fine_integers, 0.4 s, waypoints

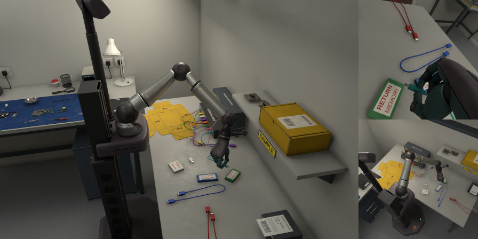R 506 -244 907, 13 -15 -98, -77 -64 -1, 0, tips 18 36 105, 19 55 107, 7 45 63, -10 43 56, -22 42 51. Base. Camera 146 -1200 1819, 13 84 -53, 98 -17 -4
50647,-24398,90727,27575,-13033,2774,0,1771,3629,10531,1872,5546,10720,659,4471,6268,-1006,4326,5567,-2198,4174,5061,0,0,0

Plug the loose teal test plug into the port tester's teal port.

47971,-13925,95738,28759,-9640,3789,0,1982,4991,9801,2177,4279,9963,660,4480,6270,-1019,4352,5556,-2127,4088,5128,-8,2,-1
